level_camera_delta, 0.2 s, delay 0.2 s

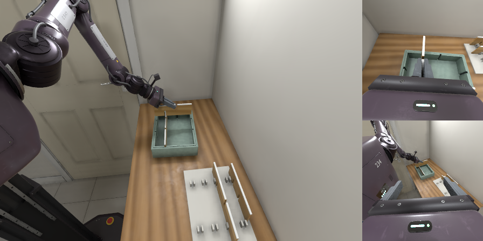R -239 119 30, 28 38 88, 95 0 -30, 110. L -50 482 689, 80 60 4, 5 0 -100, 5. Base. Camera 635, -2 64 76, 100 2 0

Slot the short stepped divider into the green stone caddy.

R501500500 L501507500500500500495 B500500500
